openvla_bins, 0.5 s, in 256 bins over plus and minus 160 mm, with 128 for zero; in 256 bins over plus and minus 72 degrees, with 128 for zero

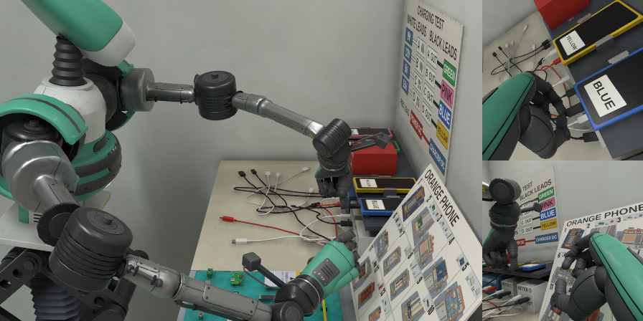R 180 170 1145, 28 -3 96, 69 -69 -22, 6, tips 17 31 106, 18 62 108, 6 43 74, -10 40 66, -21 39 60. L 234 108 1351, 17 95 27, -5 28 -96, 0, tips 15 -39 107, 19 -53 109, 7 -45 63, -10 -43 56, -22 -42 51. Base. Camera 714, -2 -93 -36

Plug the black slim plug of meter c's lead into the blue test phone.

128 128 128 128 128 128 17 128 128 128 128 128 128 128 128 128 128 128 128 128 128 128 121 128 128 128 128 128 0 128 128 128 128 128 128 128 128 128 128 128 128 128 128 128 128 128 128
